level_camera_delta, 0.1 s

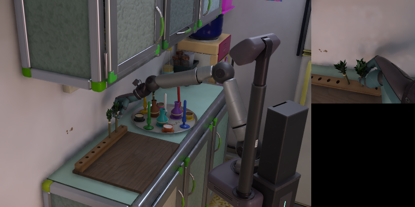R -167 837 1706, -35 80 -48, -84 -3 55, 4, tips 16 35 126, 24 54 126, 6 56 125, -10 41 61, -21 40 55. Base. Camera 976, 1 41 91, 100 -3 0

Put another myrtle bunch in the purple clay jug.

R501464501500500500496t500509497i499495498m500498499r500500500l500500500
